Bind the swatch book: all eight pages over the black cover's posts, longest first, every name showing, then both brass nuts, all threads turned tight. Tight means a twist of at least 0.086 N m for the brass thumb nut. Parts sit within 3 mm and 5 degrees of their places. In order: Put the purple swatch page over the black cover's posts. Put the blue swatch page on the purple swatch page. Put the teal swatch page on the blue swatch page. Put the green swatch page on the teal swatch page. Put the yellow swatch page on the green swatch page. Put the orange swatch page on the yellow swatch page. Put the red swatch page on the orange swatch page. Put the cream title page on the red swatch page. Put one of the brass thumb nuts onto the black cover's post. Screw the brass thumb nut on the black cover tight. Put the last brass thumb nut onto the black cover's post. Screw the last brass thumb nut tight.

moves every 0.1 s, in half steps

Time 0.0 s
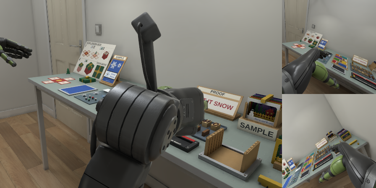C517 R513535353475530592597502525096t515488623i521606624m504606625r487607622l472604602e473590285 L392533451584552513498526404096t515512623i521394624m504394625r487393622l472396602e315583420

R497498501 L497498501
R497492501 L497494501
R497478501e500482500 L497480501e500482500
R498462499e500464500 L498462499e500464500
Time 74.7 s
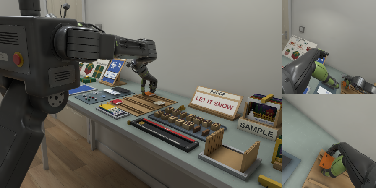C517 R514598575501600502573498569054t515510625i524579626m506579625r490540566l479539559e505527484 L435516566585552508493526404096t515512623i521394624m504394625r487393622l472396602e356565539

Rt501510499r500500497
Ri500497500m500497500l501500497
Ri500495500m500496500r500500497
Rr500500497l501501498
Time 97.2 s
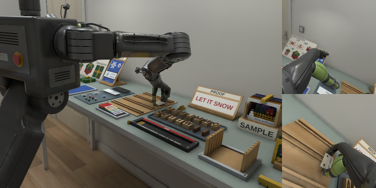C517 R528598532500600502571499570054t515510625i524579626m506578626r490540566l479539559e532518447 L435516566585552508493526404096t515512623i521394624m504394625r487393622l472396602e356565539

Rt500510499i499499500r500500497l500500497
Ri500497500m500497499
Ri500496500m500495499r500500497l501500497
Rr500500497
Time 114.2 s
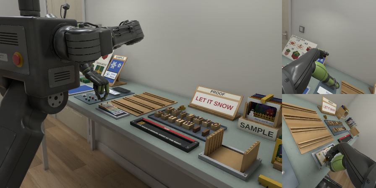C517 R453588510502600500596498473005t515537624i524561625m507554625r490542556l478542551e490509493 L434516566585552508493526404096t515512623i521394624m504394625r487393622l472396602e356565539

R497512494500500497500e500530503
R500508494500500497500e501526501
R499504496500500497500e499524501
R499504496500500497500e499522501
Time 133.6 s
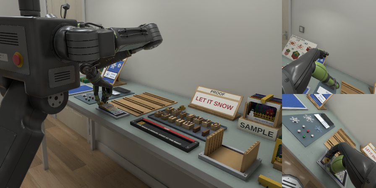C517 R454592509500600500552500585018t515530624i524564625m507563625r490540566l478539560e509512481 L434516566585552508493526404096t515512623i521394624m504394625r487393622l472396602e356565539

hold
hold
Rt500505500i500495500m500496501
hold
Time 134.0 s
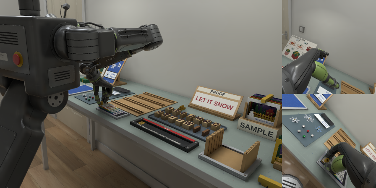C517 R454592509500600500552500585017t515531624i524563625m507563625r490540566l478539560e509512481 L435516566585552508493526404096t515512623i521394624m504394625r487393622l472396602e356565539

Rt500505500i500495500m500495500
Rt499500500i500494500m499494500
Rt500501499i500499499m499499499
Rt500507498i499497499m499497499r500501499l501500499
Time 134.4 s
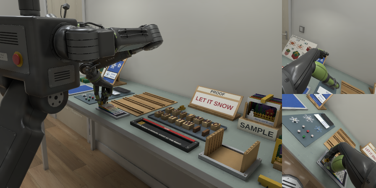C517 R454592510500600500552500585011t515532625i524558626m506558626r490540566l478539560e509512481 L434516566585552508493526404096t515512623i521394624m504394625r487393622l472396602e356565539

Rt501514496i499496498m500496497r500500497l501500497
Rt501516495i499493498m500494497
R500498497500506500500r500500497l501500497
R499498499500532500500i498492497m500493497r500500497l501501497
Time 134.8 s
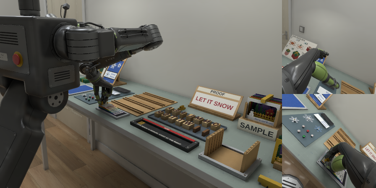C517 R454592509500600500554500584008t515536624i524558626m506558625r490540563l479539557e509513481 L434516566585552508493526404096t515512623i521394624m504394625r487393622l472396602e356565539

R499500499500564500500r500500497
R499500499501590499500r500500497l500500498e452542537
R499500499501608499500t503514496r500500497l500500498e437508544
R499500499500616500500e432474543 Le500500500
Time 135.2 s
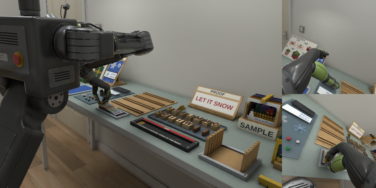C517 R454593510500600500593500537007t513536624i524557625m506558625r490540559l479539554e499518489 L435516566585552508493526404096t515512623i521394624m504394625r487393622l472396602e356565539

R499498499500618500500e445466530
R499498499500618500500t505513496r500501498l500501499
R500498500500616500500e492516506
R501500499500616500500e499504501
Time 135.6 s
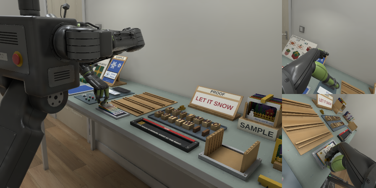C517 R453593510500600500588500452007t514536624i524558625m507558625r490540557l479540552e492516493 L434516566585552508493526404096t515512623i521394624m504394625r487393622l472396602e356565539

R501500499501618499500r499501499l500501499
R500498500501618499500
R501498499501616501500
R501498499501616501500r500502499
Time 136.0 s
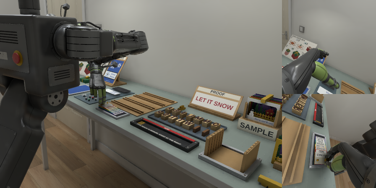C517 R454593510500600500519500402007t515537624i524559625m507558625r490541556l478541551e498520490 L434516566585552508493526404096t515512623i521394624m504394625r487393622l472396602e355565538

R500500497500616500500
R500500497501616499500
R500498497501614499500
R500498497501598501500t501511496m499496498
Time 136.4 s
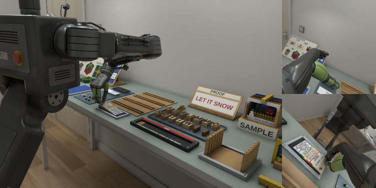C517 R454593510501600500437501422007t516536624i524558625m506557625r490543556l478541551e512522479 L435516566585552508493526404096t515512623i521394624m504394625r487393622l472396602e355565538

R500498497501580501500t501509497i498493498m500497499
R499498499500546500500m500497499
Ri499494498
Rt503510497
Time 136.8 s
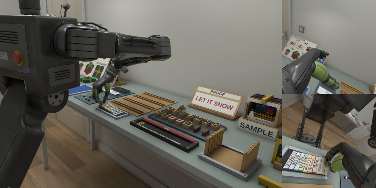C517 R454593510500600499413500451007t515535624i524558625m506557625r490543556l478541551e519522471 L435516566585552508493526404096t515512623i521394624m504394625r487393622l472396602e355565538

Rt503511496m500496498
Rt502509497i499495498m500497498
R499498499501494501500t500503499i499498499m500499499
R499498499501484501500t500499500i500501500m500501500
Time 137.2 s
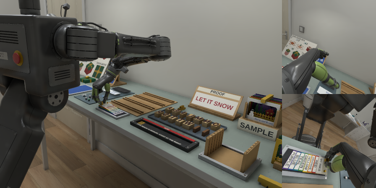C517 R454593510500600500413500450008t515535624i524558625m507557625r490543556l478541551e518522471 L435516566585552508493526404096t515512623i521394624m504394625r487393622l472396602e355565538

R497498497501460499500t500497500i500503500m500503500
R497498497501434499500t500495500i500505500m500505500
R497498497500408500500
R499498499500392500500t500498500m500504500r500500501l500500501
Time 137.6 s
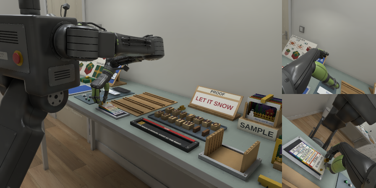C517 R454593510500600501444500417017t515530624i524563625m507562625r490543556l478541551e511523480 L435516566585552508493526404096t515512623i521394624m504394625r487393622l472396602e355565538

R500498497499386499500r500498504l500500503
R500498497499384499500r500499503l500499503
R501498496500384500500m500500501r500498506l501498505
R501498496500384500500i499500500r500499505l500499503
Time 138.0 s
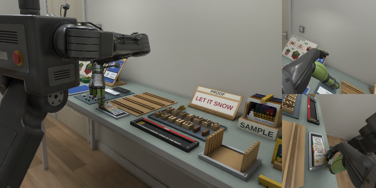C517 R453593510499600500527500404019t515530624i524564625m507564625r490541560l478540555e497521490 L434516566585552508493526404096t515512623i521394624m504394625r487393622l472396602e355565538

R501498496501384499500r500500504l500500503
R501498496501384499500r500500502l500500502
R503498497499386499500r500500502
R503498497499386499500r500500502
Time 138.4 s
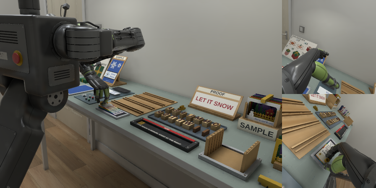C517 R454593510500600500591500458019t515530624i523564625m507563626r490540564l478540558e491515493 L434516566585552508493526404096t515512623i521394624m504394625r487393622l472396602e355565538

R501498499500386500500r500500502l501500501
R501498496499386501500e523474486
R501498496499384501500
R501498496500388500500l500499501e556490466
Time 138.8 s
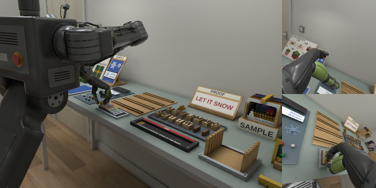C517 R454593510500600500591500542019t515530624i523564625m507563626r490540566l479540559e496508490 L434516566585552508493526404096t515512623i521394624m504394625r487393622l472396602e356565539

R500496497500402500500e573518454
R500500497500422500500e575532450
R501500499501454501500
Re517506486
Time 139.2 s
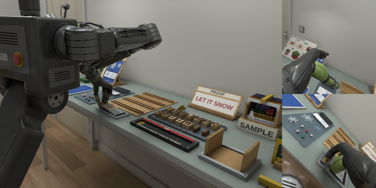C517 R454592509500600500553500585019t515530624i523564625m507563626r490540566l479539560e509511482 L435516566585552508493526404096t515512623i521394624m504394625r487393622l472396602e356565539

R499498499
hold
hold
hold
Rt500505500i500495500m500494500
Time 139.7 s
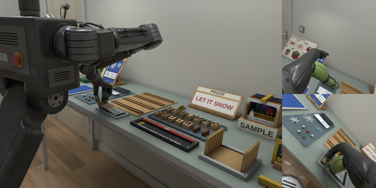C517 R454592510500600500553500585019t515530624i523564625m507563626r490540566l479539560e509512481 L434516566585552508493526404096t515512623i521394624m504394625r487393622l472396602e356565539

hold
Ri500495500m500494499
Rt500504500i500495500m500494499
Rt500502499i500499499m500498499
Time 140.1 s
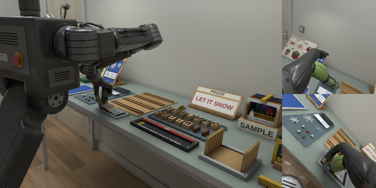C517 R454592510500600500553500585010t515534625i524559626m507558626r490540566l479539560e509512481 L434516566585552508493526404096t515512623i521394624m504394625r487393622l472396602e356565539

Rt501507497i499497498m499496498r500500498l500501498
Rt501513496i499495498m499494497r500500497l501500497
Rt501514496i499494498m499493497l501501497
R500498497500516500500t501512496i499494498r500500497l501501497
